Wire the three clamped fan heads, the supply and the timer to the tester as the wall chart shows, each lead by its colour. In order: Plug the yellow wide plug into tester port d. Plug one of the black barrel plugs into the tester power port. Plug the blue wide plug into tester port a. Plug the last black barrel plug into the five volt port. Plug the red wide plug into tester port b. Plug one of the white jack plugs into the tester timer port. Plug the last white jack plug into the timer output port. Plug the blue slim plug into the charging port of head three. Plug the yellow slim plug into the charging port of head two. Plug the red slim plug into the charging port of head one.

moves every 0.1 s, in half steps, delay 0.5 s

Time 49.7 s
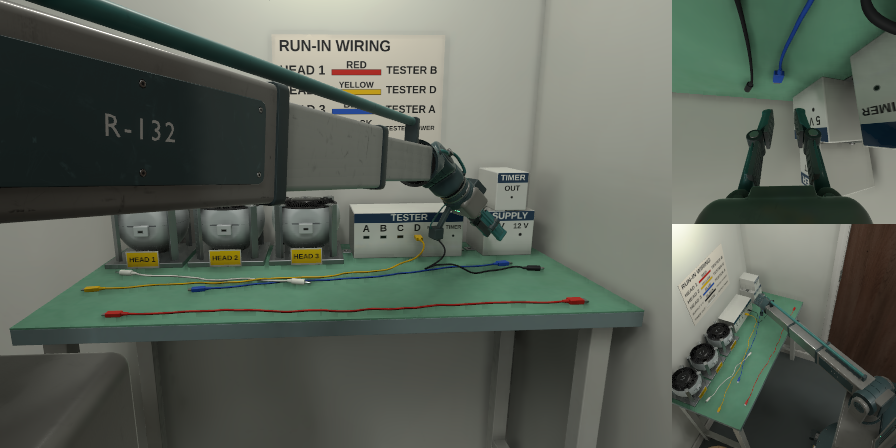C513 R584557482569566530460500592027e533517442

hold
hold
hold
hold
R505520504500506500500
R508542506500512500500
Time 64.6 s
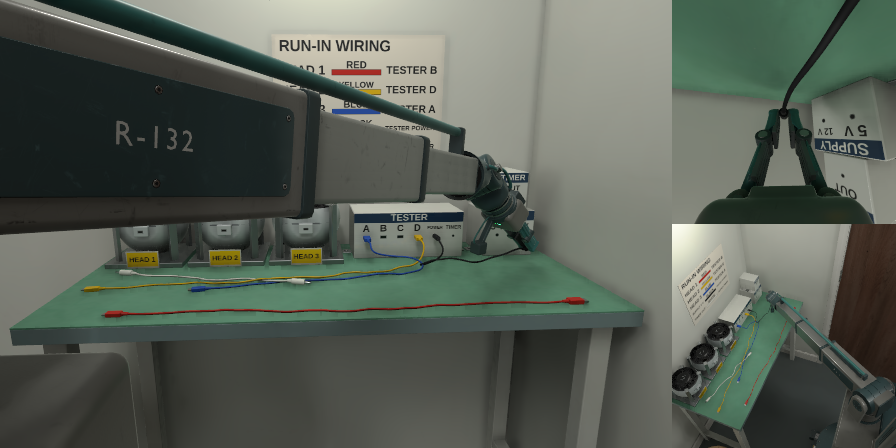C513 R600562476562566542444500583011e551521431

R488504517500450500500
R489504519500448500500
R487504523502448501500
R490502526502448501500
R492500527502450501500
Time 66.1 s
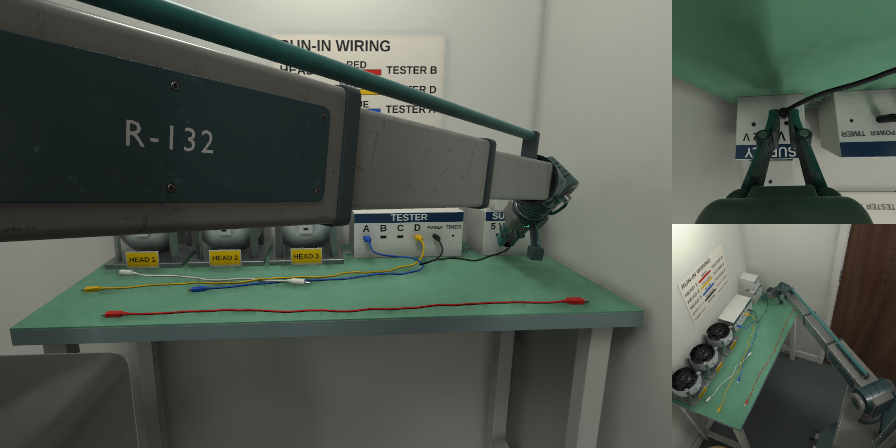C513 R594563489498566575400500498011e579523427

hold
R499496502
R499490506500498500500
R500486509
R501488513
R501492513
R500496515
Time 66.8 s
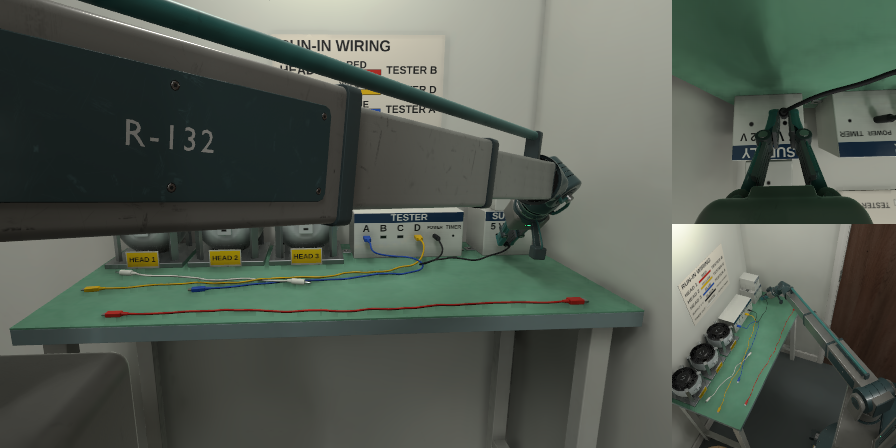C513 R594563489496566575400500495011e580523428

R499498517
R499500517501500498500
R499500517
R499500517
R499500517
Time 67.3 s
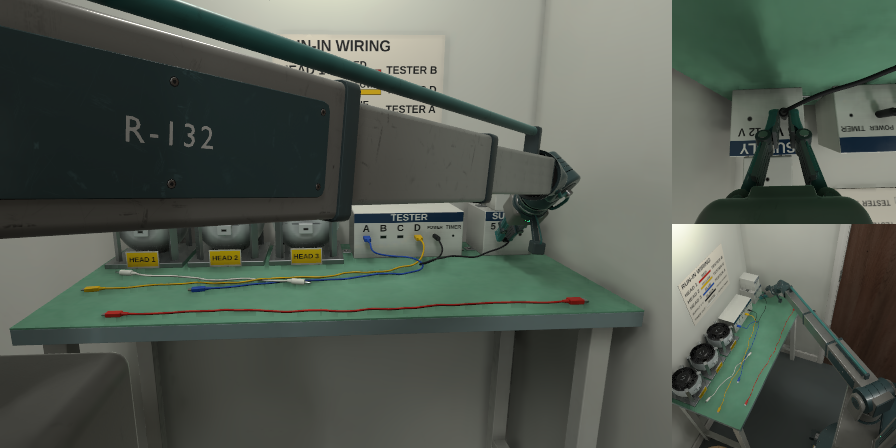C513 R594561491495566575400500494011e581521430

R500500520
R500500524
R499500526
hold
hold
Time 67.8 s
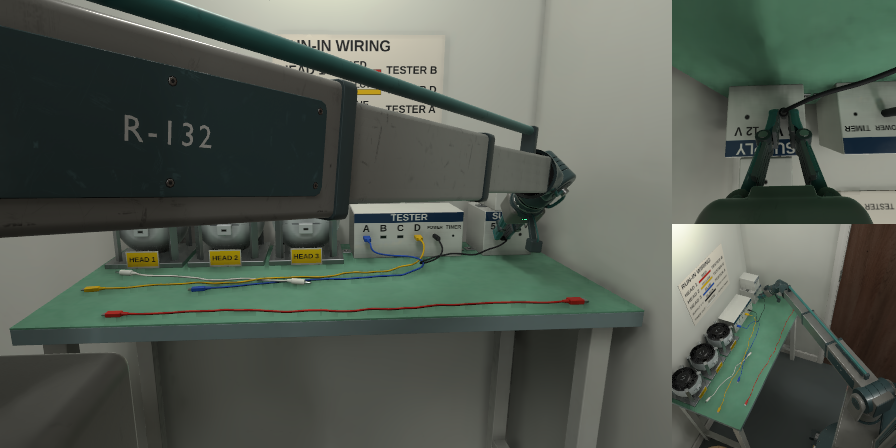C513 R594561494496566575400500494011e580521432

hold
hold
R500500511
R499500506
R500500500
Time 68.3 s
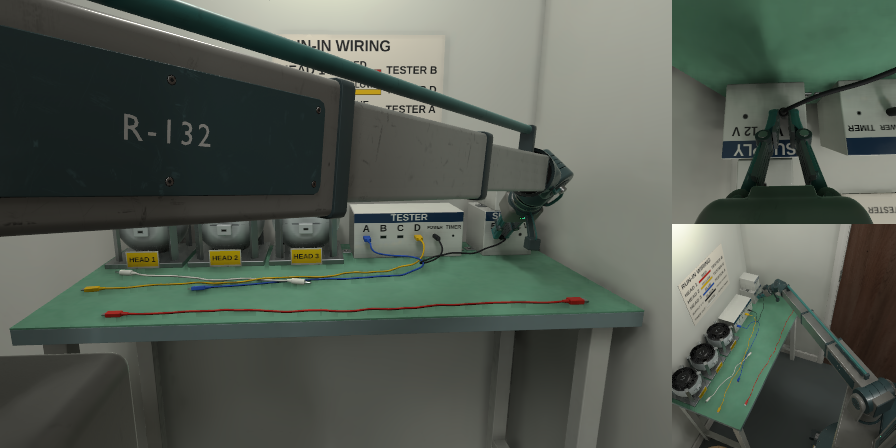C513 R594561496496567574400500494011e581521435

R501500498
R499500497
R499500497
hold
hold
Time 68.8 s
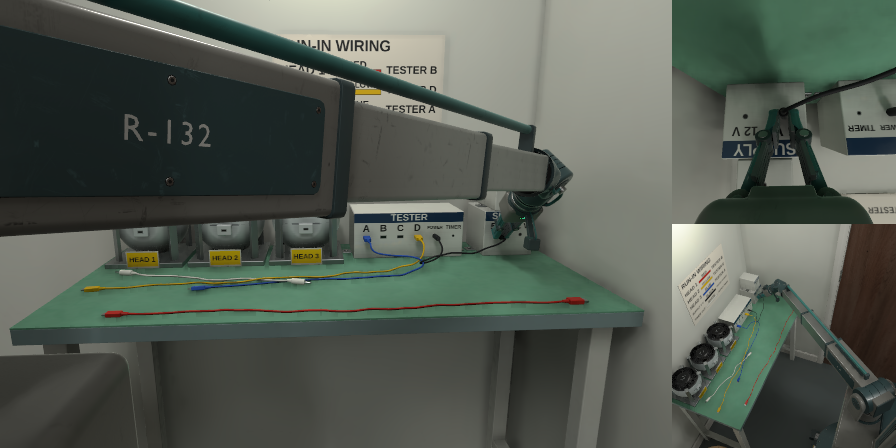C513 R594561496496567574400500494011e580521435

hold
hold
R499500497499500502516
hold
R501500498
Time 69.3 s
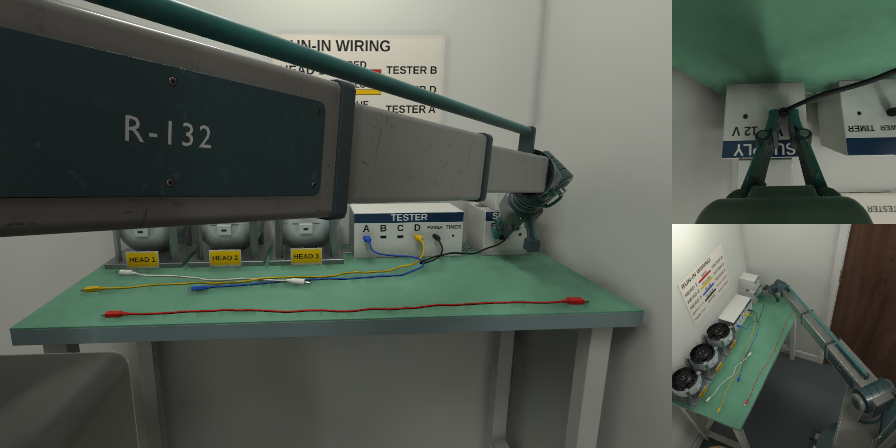C513 R594561496496566575400501494011e580521434

hold
hold
hold
hold
R500484480
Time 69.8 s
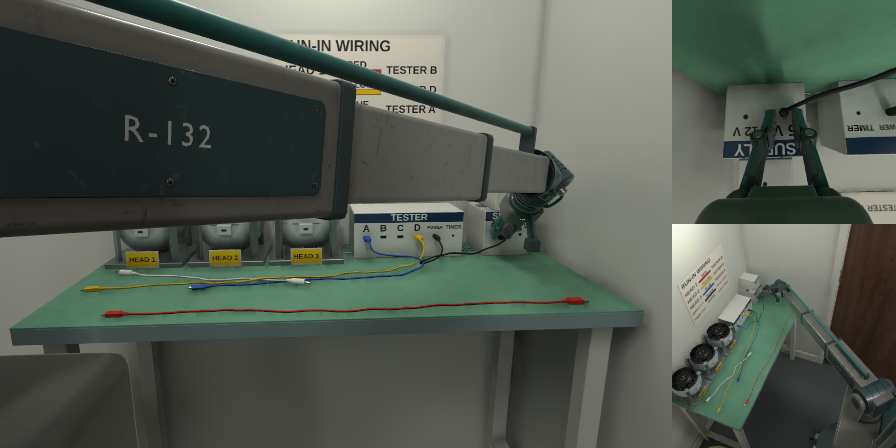C513 R594561495496566575400500494026e580521434

R502470461500504500500
R506464439501516498500
R506468428501530498500
R506476424500542500500
R506480424500548500500
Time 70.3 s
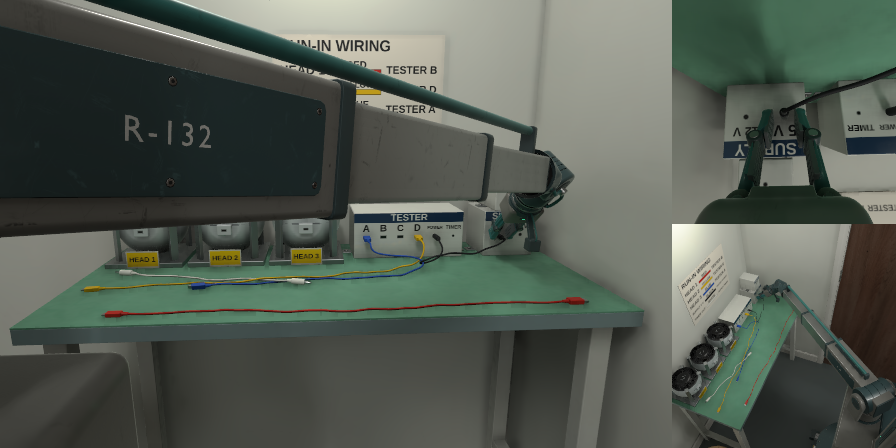C513 R594561495496566575400500494027e581521434

R508482425500550500500
R507486426500548500500
R505488430500548500500
R505492434500548500500
R505498441500550500500
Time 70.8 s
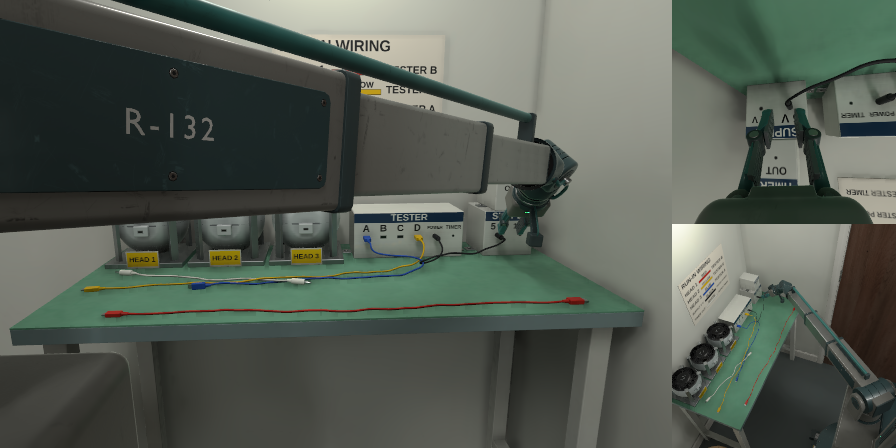C513 R595555483508566575401500511027e575516423

R505502445500550500500
R503506449500550500500
R504506451498550499500
R504508451498550499500
R504508451500550500500
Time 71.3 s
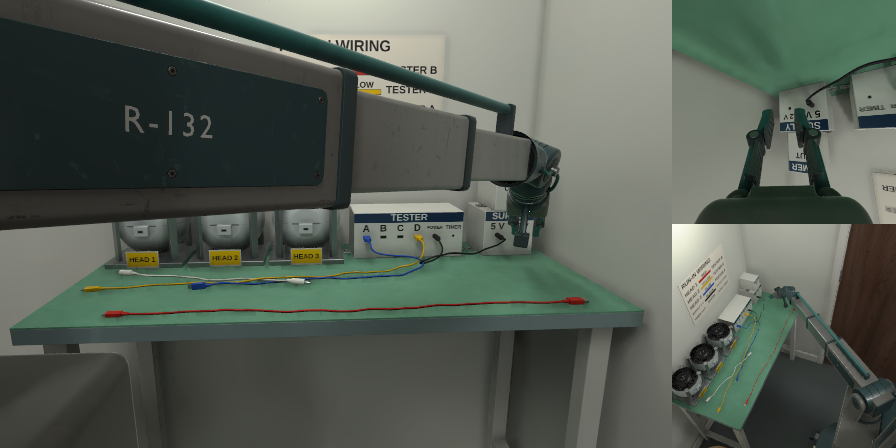C513 R596552468533566568410500544027e563513411

R504508451500550500500
R503508451500550500500
R503508444500550500500
R505510436500550500500
R504512427500550500500
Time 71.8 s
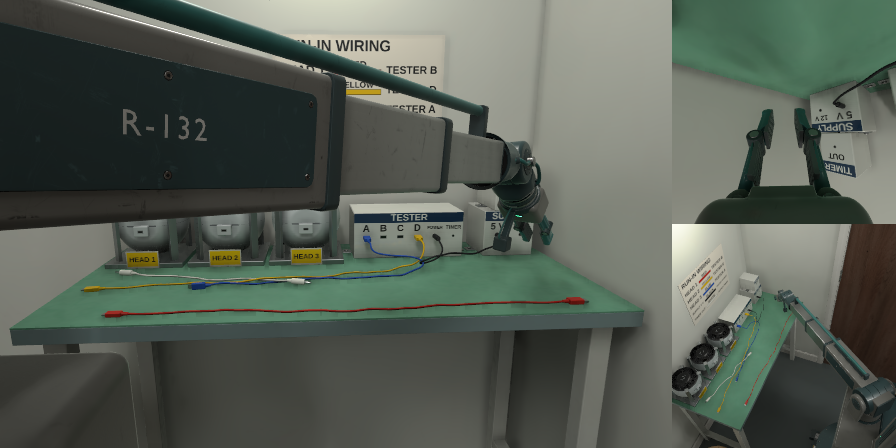C513 R597554457554566552431500572027e552513409

R504514423500550500500
R502514422500544500500
R502514427500538500500
R504512438500530500500
R504508453498522499500
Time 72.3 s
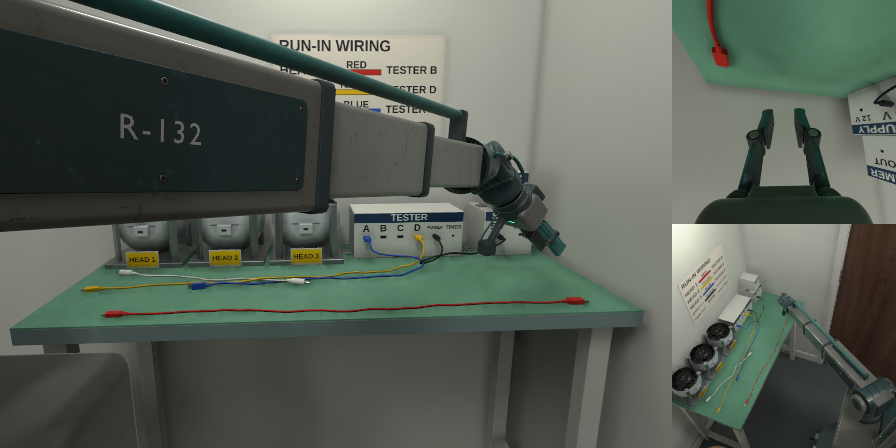C513 R598556446569566530460500592027e545515409

R502506472
hold
R500502496500502500500
R500500500
hold
